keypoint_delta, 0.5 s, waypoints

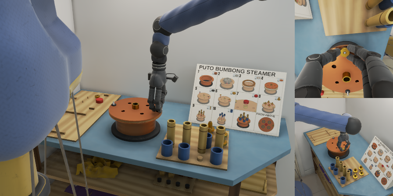R 53 562 1184, 1 100 -1, -41 0 -91, 16, tips 0 -20 176, 15 18 177, -15 18 178. Base. Camera 696, 0 40 92, 100 0 0

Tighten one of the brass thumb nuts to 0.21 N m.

R502500498504499475496500524t500529485i500480491m500478490 B500500500
